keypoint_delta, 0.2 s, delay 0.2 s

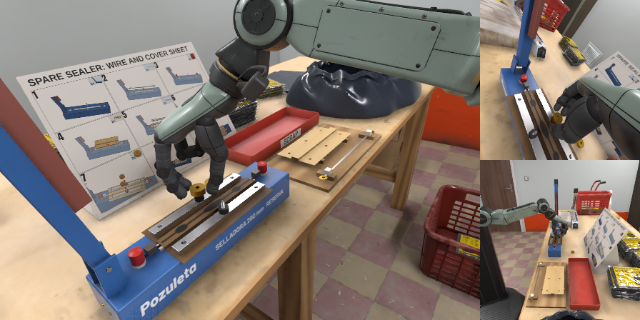R -92 253 394, 0 100 -1, -99 0 13, 28, tips 20 32 149, 31 80 150, 8 79 149, -13 49 76. Base. Camera 352, -4 48 88, 100 9 0

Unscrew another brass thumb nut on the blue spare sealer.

R501500498490501480507501523t499500500i499500500m500500500r500500503 B500500500
